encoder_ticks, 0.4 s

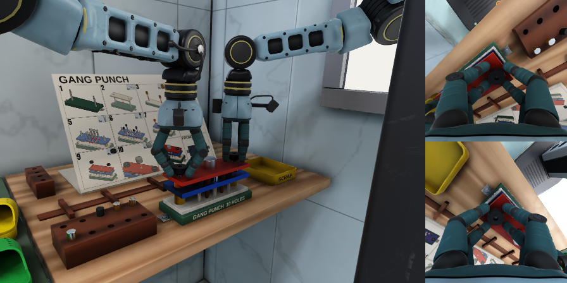R joints 23 45 -62 106 42 -78 -88, 357 -188 104, 0 0 -100, -79 62 0, 20, tips 18 -18 131, 19 18 131, -19 19 131, -19 -18 131. L joints 35 7 -79 83 -144 85 129, 343 -39 102, 0 0 -100, 54 84 0, 20, tips 19 18 131, 19 -18 131, -19 -18 131, -19 19 131. Torso joints 908. Base. Camera -121 232 295, 77 -58 -25, -59 -80 3
2315,2565,1340,3249,2527,1163,1046,20,18,-18,131,19,18,131,-19,19,131,-19,-18,131,2446,2130,1154,2988,405,3012,3520,20,19,18,131,19,-18,131,-19,-18,131,-19,19,131,908,0,0,2048

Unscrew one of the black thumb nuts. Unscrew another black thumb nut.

2203,2509,1482,3250,2459,1104,1672,20,19,-18,131,19,18,131,-19,18,131,-19,-17,131,2561,2142,1020,2989,521,2944,2905,21,19,19,131,19,-18,131,-19,-18,131,-19,18,131,908,0,0,2048
